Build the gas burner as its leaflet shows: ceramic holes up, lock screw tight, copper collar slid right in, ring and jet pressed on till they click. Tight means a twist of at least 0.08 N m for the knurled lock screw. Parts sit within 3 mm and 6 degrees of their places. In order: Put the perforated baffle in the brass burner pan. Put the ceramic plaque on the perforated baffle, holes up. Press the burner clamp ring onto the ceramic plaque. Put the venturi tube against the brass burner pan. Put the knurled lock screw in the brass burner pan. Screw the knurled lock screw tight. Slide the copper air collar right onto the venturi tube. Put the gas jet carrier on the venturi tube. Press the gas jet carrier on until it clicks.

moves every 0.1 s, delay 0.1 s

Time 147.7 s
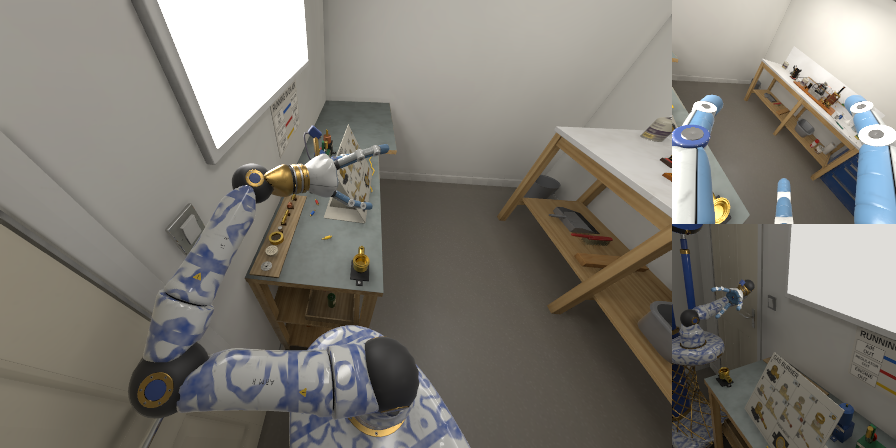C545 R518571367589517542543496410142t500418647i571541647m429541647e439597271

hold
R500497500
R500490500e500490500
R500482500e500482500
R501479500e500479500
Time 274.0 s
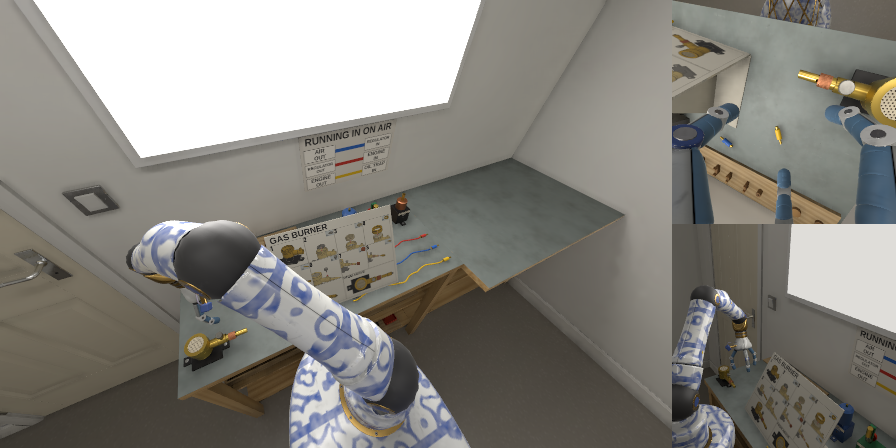C545 R419656335527596508404527494102t500438647i549528647m449530647e465556297

R495501541504521515500t500508499i490494498m509495499
R495501541504521515500t500508500i490494494m510494499
R495501541504520514500t500508500i489494490m510494494
R497502540505520514500t500508500i489494488m510494491
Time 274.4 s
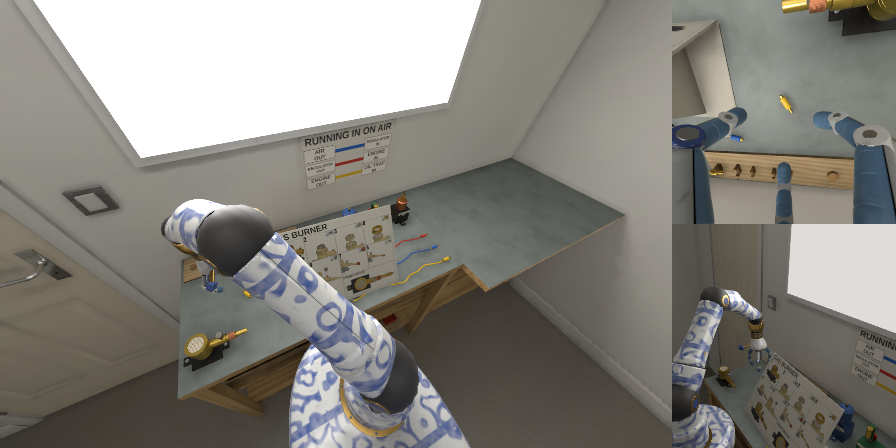C545 R417657353508599508404506527077t500448647i536520643m460523646e468557304

R499502539505521515500t500510497i491495491m511494487e505500509
R502503537504521515500t500512492i497498495m509495491
R505504536504521514500t500512489i498499499m503498495
R507504536504519512500t500512489m503498499
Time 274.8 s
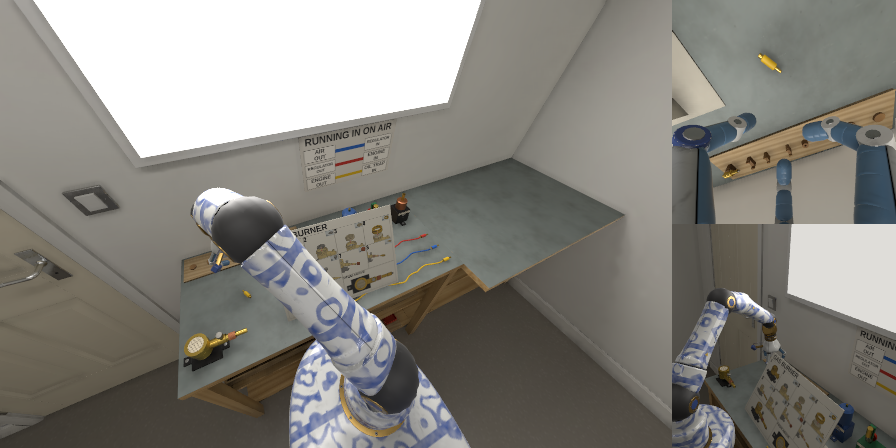C545 R416658371491599514419484556050t500461641i526515632m473516633e471557309

R510504535503517509500t500507497i497499500m501499499
R513504535500513504500t500500503i494497498m505497498
R515505536497509500500t500496502i499500500m501499500
R518506535496508498500t500501496i501500500
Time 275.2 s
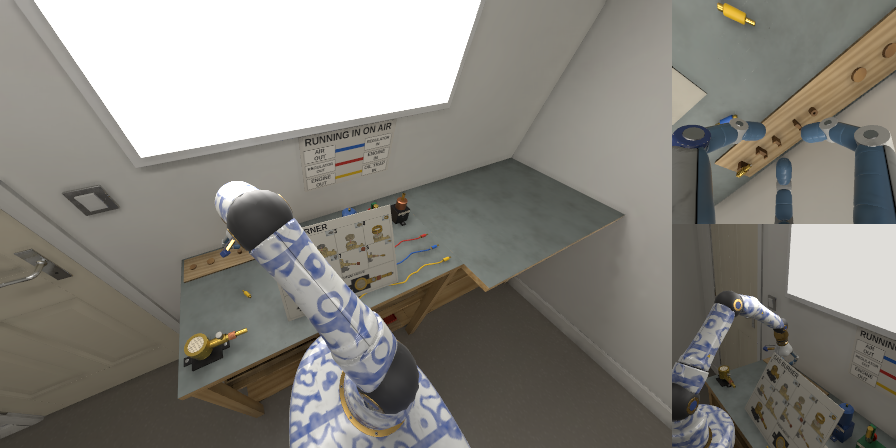C545 R421660387485597519436476573041t500468637i522513632m476514632e472562318

R521507533496508498500t500504495m499501501
R524507531496508498500t500501498i500499500m501500500
R526507529496507498500t500501499i496498498m504498498
R527507528496507498500t500502499i501501500m499500500
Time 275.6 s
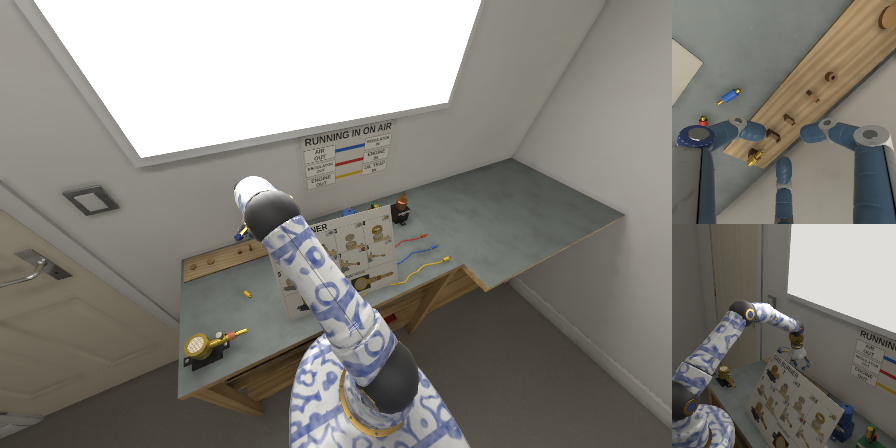C546 R433664403491599513446485583040t500469633i523513632m477514632e474570328

R527507528497508498500
R527507529497508497500t500501500
R527508528496508497500
R523510524496506498500
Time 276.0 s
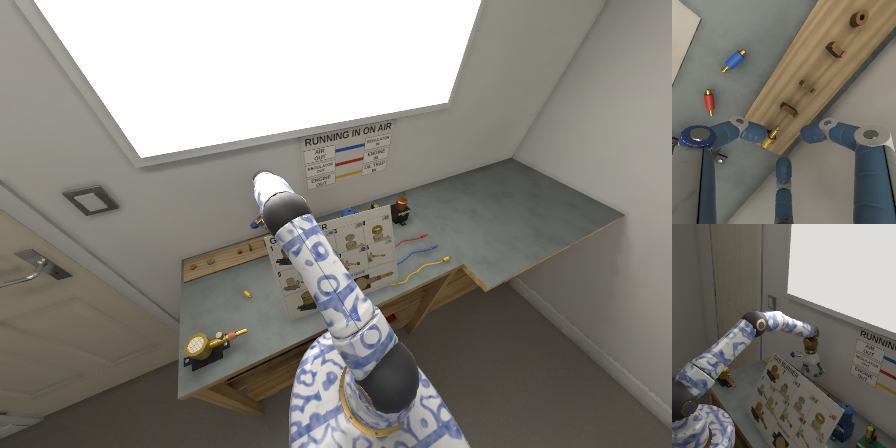C545 R444666414496600508454491589041t500471632i525514632m475514632e478581338

R518511518498505499500
R511512511
R505511505
R501507502500500500500
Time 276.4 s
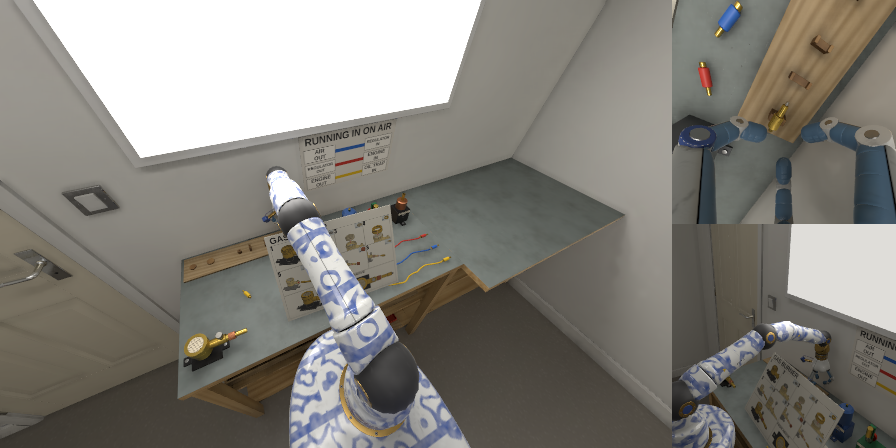C545 R451671420498600505460494591041t500471633i525514632m475514632e480589343

hold
hold
hold
hold
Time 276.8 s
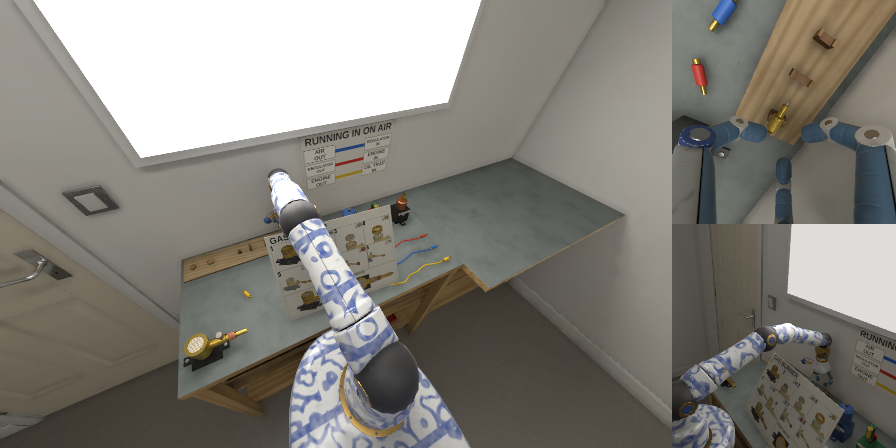C546 R451673421498600505460495591041t500471633i525514632m475514632e480589344

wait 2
R500504499
R500509499
R500513500
R501514501
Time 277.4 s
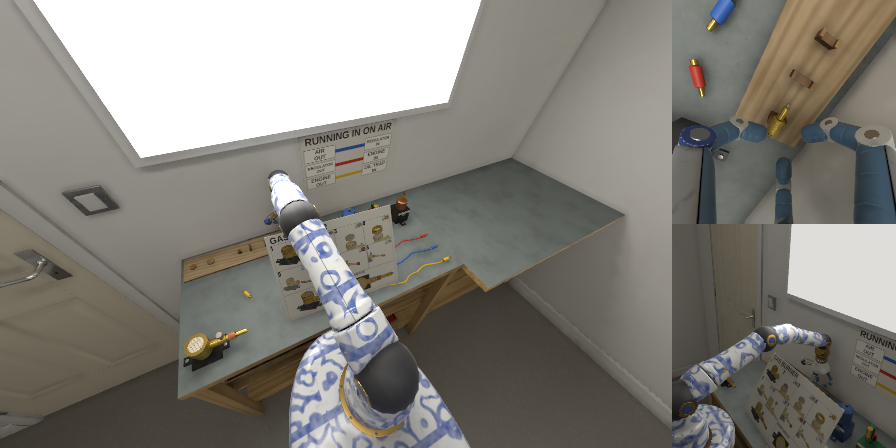C545 R451675420498600505460495591041t500471633i525514632m475514632e480591344

R501513500
R500509500
R500505500
R500501500
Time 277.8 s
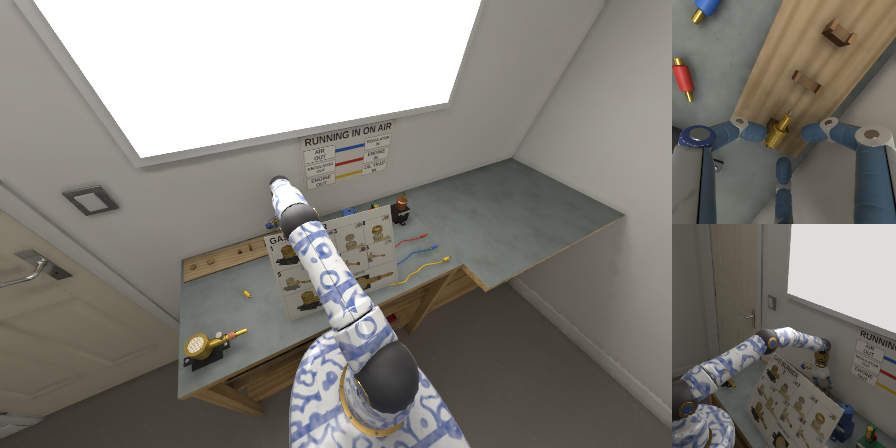C545 R451680420498600505460495591041t500471633i525514632m475514632e480593345

hold
Rt500504500i498499500m502499500
Rt500506500i496498500m504498500
Rm504498500
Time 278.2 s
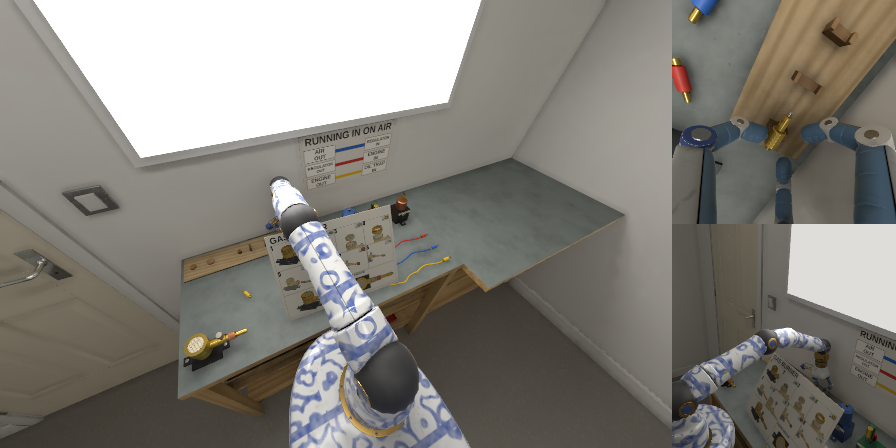C545 R451680420498600505460495591037t500475633i523514632m477513632e480593345

Rt500504500i496498500m504498500
Ri496498500m504498500
Rt500502500i496498500m504498500
Rt500498500i496498500m504498500
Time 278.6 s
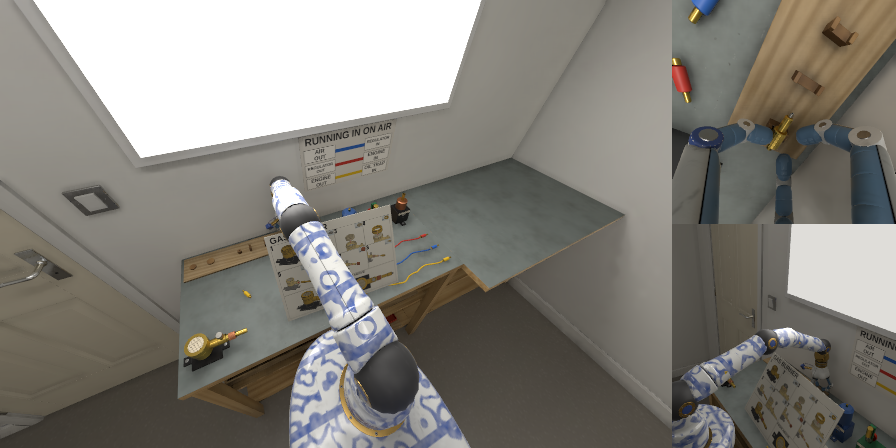C545 R451680420498600505460495591027t500478633i519511632m481511632e480593345

Ri496497500m504498500
Ri496497500m504498500
Ri496497500m504498500
Ri496498500m504497500
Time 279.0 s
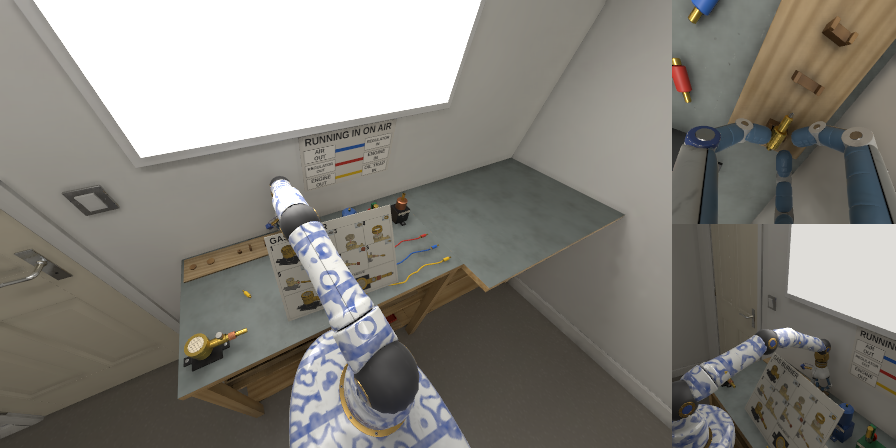C545 R451680420498600505460495591021t500476633i514508632m486508633e480593345

Ri496498500m504497500
Ri496498500m504497500
Ri496498500m504498500
Ri496498500m505498500
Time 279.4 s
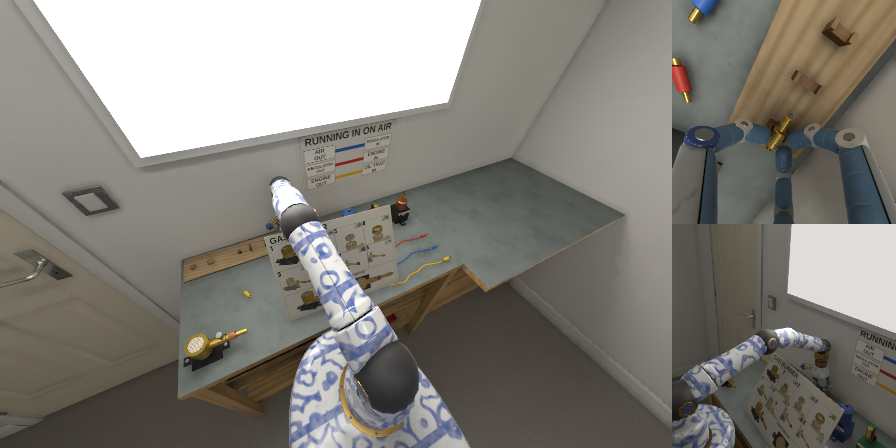C545 R451680420498600505460495591014t500476633i509505632m491505633e480593345

Ri496498500m505498500
Ri496497500m505497500
Ri496497500
R500500500t500506499i497498498m503498497
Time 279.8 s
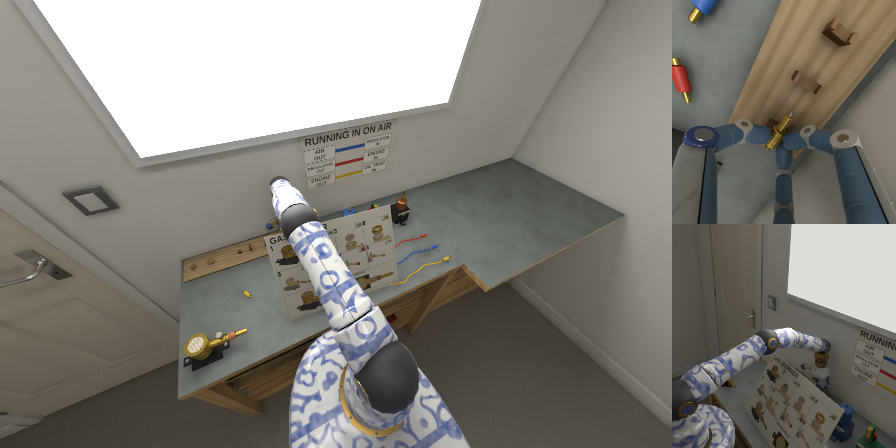C546 R451680420498600505460495591010t500476633i507503634m494503634e480593345

Rt500505500i497499499m502499499
Rt500504499i496499497m504498497
Rt500507497i492496495m508495494
Rt500509495i489493491m512493490
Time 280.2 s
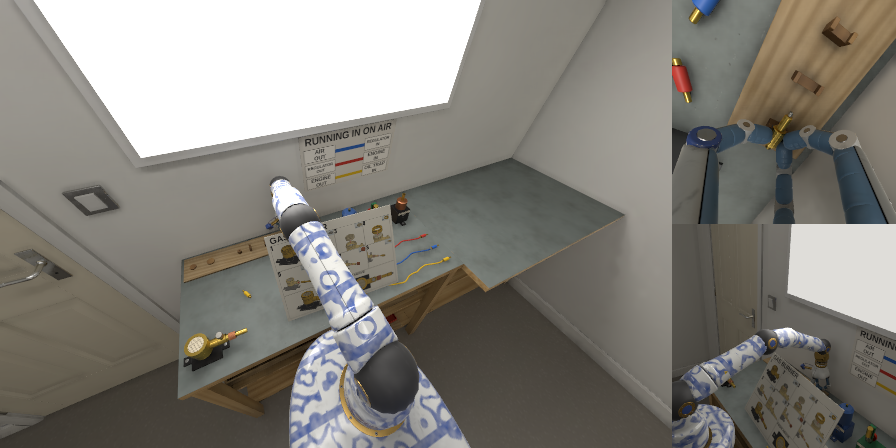C545 R451680420498600505460495591009t500478634i506504634m494504634e480593345

Rt500511494i488492490m513492489
Ri488493490
hold
hold
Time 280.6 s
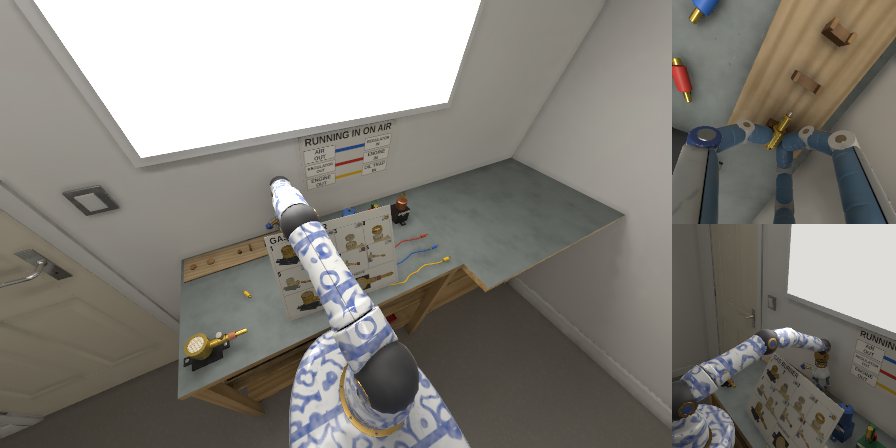C545 R451680421498600505460495591008t500478634i506504633m495504634e480593345

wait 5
R500498500
R500494500
R500489500
R500486500
R500488500
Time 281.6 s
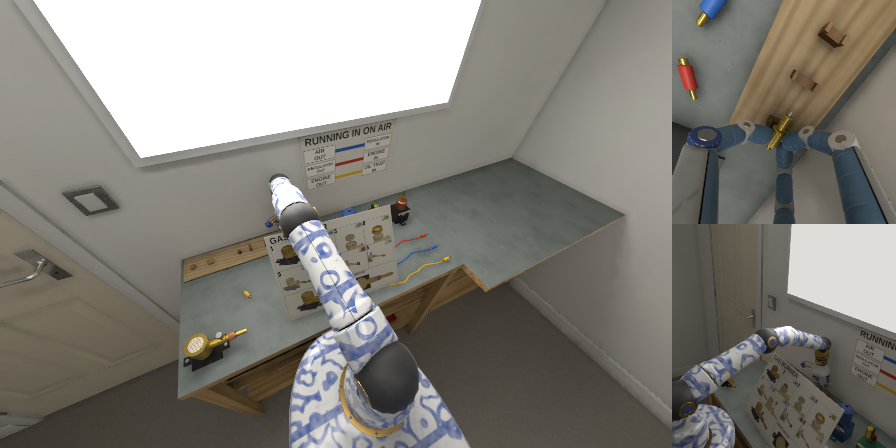C545 R451676421498600505460494591008t500478634i506504633m495504634e480591344

R500492500
R500495500
hold
hold
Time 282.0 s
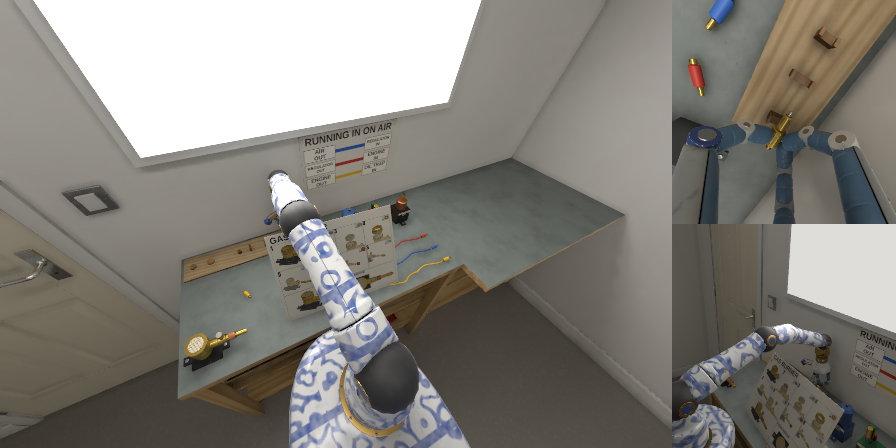C545 R451674420498600505460495591008t500478634i506504633m495504634e480590344

hold
R496499496
R490498490
R481496481502500501500
R474495472502500502500
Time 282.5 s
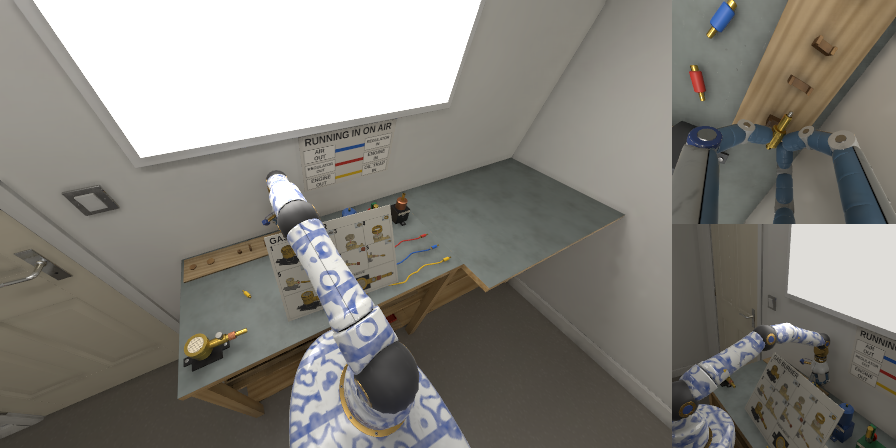C546 R446673416497600506460493591008t500478634i506504633m495504634e477585340

R468494465502500503500
R464494462503499503500e482476470
R465493459503499503500
R467493457503500503500
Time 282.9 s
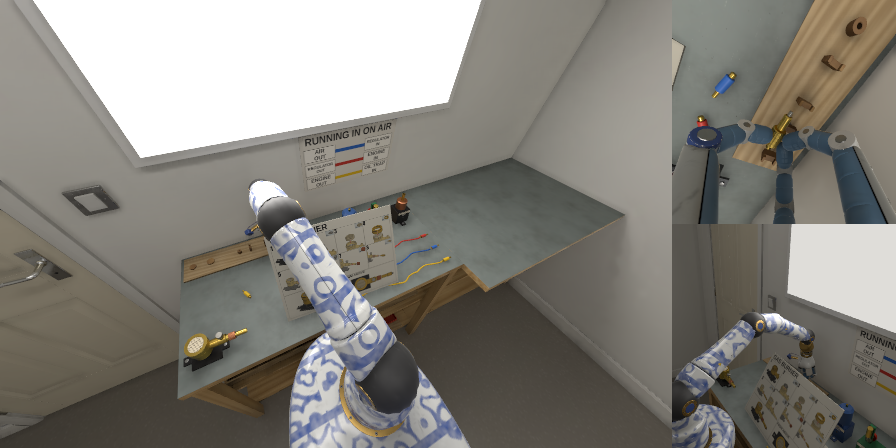C546 R432671402493599510459488591008t500478634i506504633m495504634e470574328

R472494455503500503500
R476495452503499504500
R484496448
R492497447499500500500
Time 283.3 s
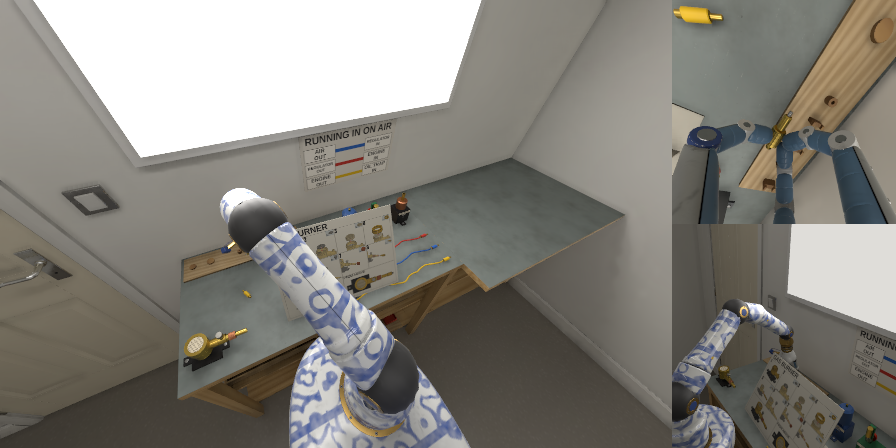C545 R420669382487598515460481590008t500478634i506504633m495504634e467563313

R500498447497500499500
R508499448496500498500
R517500449496500497500
R523501451496500497500
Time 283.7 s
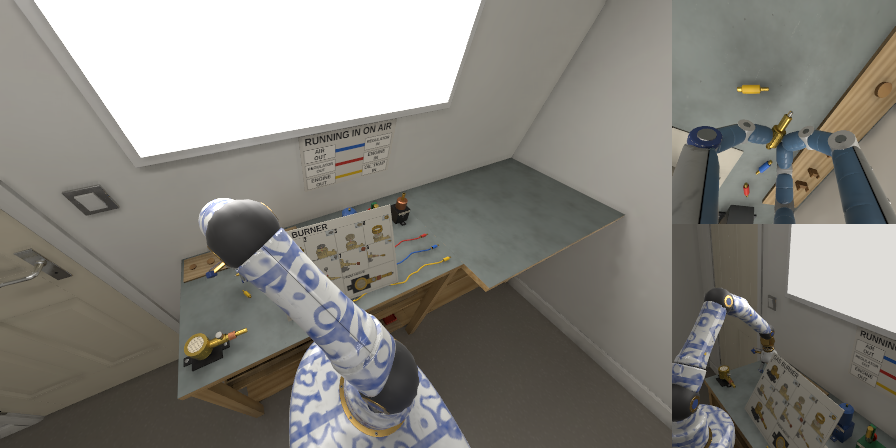C545 R421668358489599512460484590008t500478634i506504633m495504634e470554301

R527501453496500498500
R529502455496500498500
R529503456496500497500
R527504458496500497500e511488482
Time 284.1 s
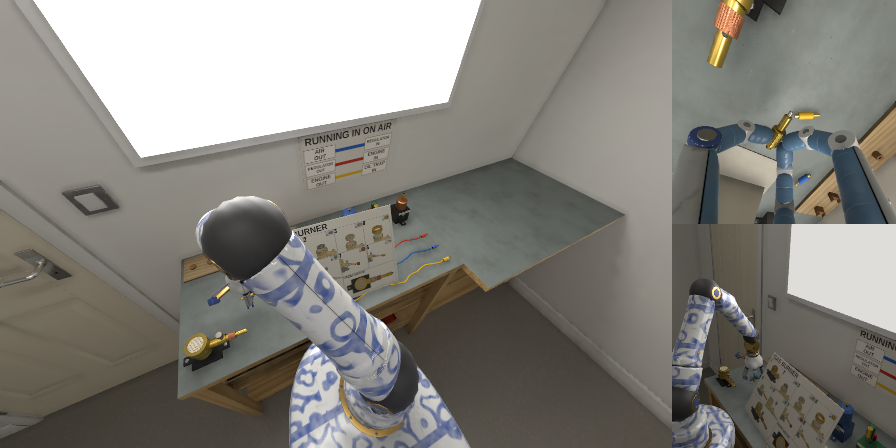C545 R434669334492599507459490591008t500478634i506504633m495504634e477545292

R521509465496500497500
R514514475
R507515487
R502513495
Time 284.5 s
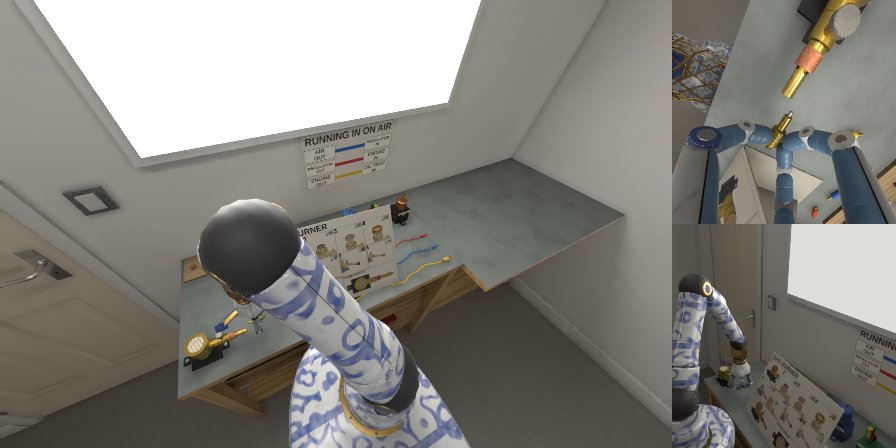C545 R441675323494600504459494591008t500478634i506504633m495504634e478544289

R500508499
hold
hold
hold
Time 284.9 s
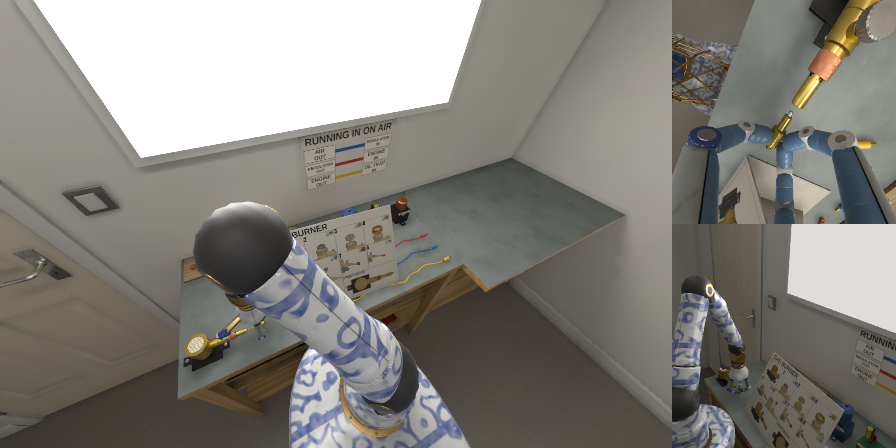C545 R441677322494600503459495591008t500478634i506504633m495504634e476546290

hold
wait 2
R497500499500501500500
R494500498499502501500
R494499497
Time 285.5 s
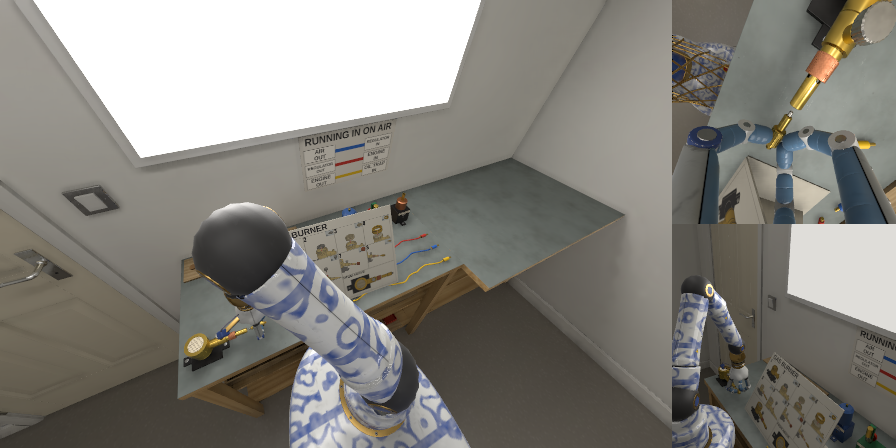C545 R439677322494600503460495592008t500478634i506504633m495504634e476546290

R495499497
R495499497
R495500498
R495500498
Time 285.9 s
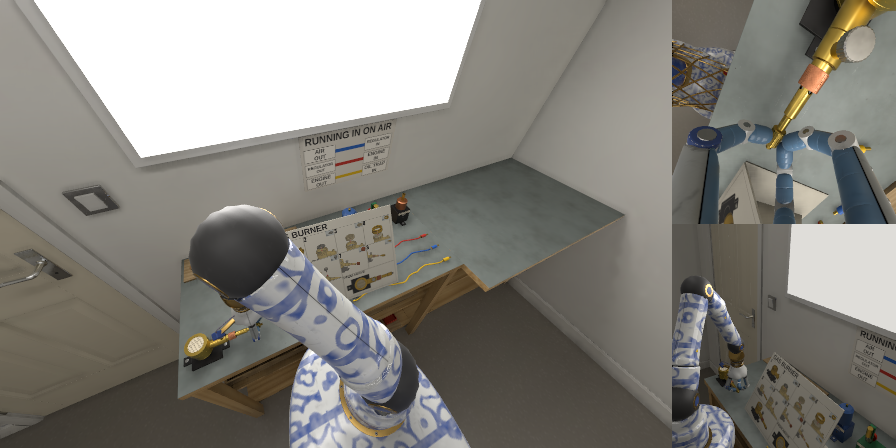C546 R437677321494600502461495592007t500478634i505504633m494504634e475546289

R493499497
hold
hold
hold
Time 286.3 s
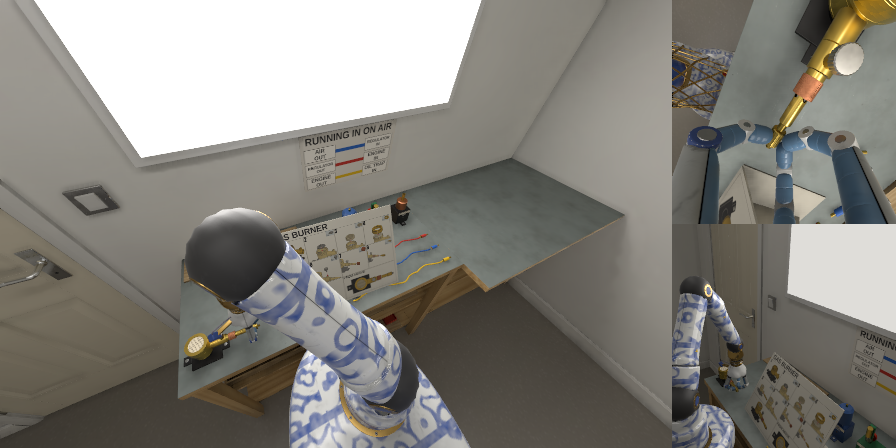C545 R436677320494600503461495592007t500478634i505504633m495504633e474547289

hold
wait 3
R497499499501499498500t500516490i483490484m518489483
R493498497502498495500t500522484i476486473m525485472
R492497496502498496500t500522483m525485471
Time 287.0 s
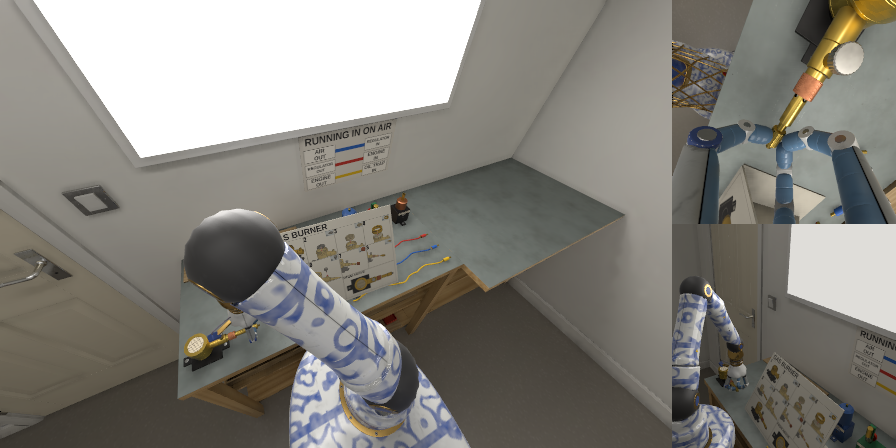C546 R435677320496600503460495591007t500478634i505504633m495504633e472547286

R493498497502499498500t500524483i475485472m526484471
R494499498t500524482
R494499497
hold
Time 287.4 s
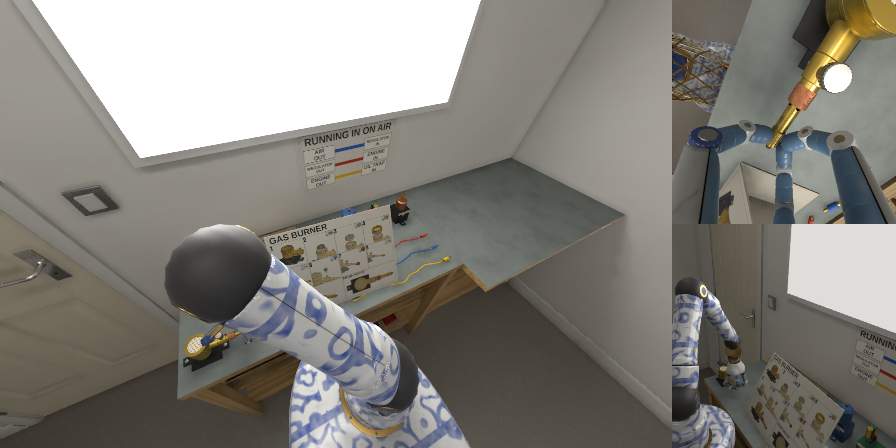C546 R433676319499600505458495591006t500478635i505503633m495503633e470548284

hold
R499501499500500499500t500516489i475491475m525491475
hold
hold
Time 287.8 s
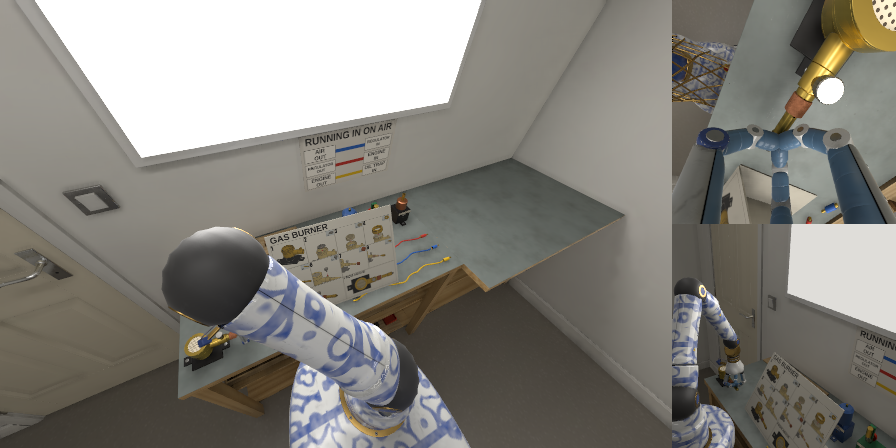C545 R432676318500600505458495591000t500488630i505498631m495498631e470549283

Rt500515488m525491474
Rt500515488
hold
R501500501t500512491i479492480m521492480
Rt500508493i483494485m516494485
R501500500t500504496i488497490m511497490
